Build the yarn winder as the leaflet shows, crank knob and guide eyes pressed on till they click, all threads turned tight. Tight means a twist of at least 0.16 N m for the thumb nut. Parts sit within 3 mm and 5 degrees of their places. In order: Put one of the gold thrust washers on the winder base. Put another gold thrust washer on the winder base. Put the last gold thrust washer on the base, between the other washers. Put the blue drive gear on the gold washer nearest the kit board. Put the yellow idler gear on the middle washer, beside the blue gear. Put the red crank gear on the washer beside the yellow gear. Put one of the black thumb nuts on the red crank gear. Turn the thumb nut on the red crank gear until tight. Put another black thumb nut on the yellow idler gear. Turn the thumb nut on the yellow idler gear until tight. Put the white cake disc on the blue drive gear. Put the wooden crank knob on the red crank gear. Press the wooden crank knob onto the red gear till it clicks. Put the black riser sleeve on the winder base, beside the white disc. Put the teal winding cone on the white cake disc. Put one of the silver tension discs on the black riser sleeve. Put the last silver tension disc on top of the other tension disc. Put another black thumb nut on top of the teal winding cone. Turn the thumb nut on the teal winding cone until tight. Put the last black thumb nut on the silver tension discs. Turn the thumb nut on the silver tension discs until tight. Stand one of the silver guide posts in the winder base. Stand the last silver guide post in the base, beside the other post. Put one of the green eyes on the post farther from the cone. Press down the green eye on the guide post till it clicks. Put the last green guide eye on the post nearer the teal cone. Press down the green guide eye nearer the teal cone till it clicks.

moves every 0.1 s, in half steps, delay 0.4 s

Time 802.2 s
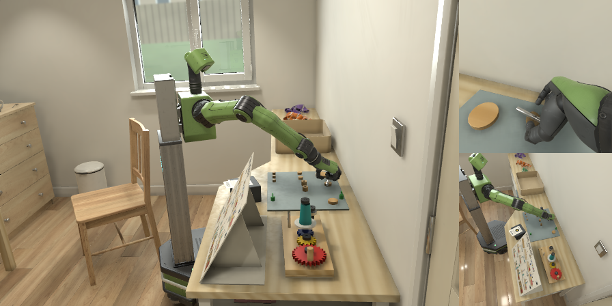C518 R598672653508592538598500481044t518508623i514591625m506544574r490540566e512586642

hold
hold
hold
hold
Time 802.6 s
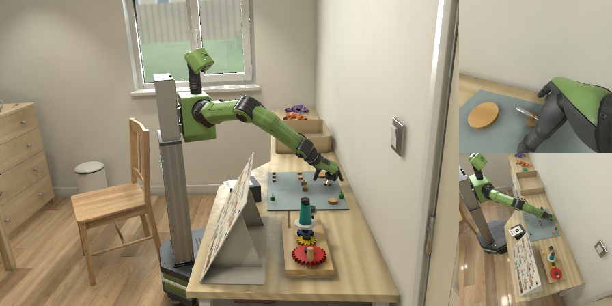C518 R598672653508592538598500480072t515488623i515605624m506544574r490540566e512586642

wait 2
R515478494493500488500t500508502i500497501
R527458487487500475500t500517502i500489502
R529450482483502468500t500516501i500489501
R524458478479504470500t500512500i500487500
R516470475476506472500t500510500i500490500
R511478474474508473500t500514500i500488500
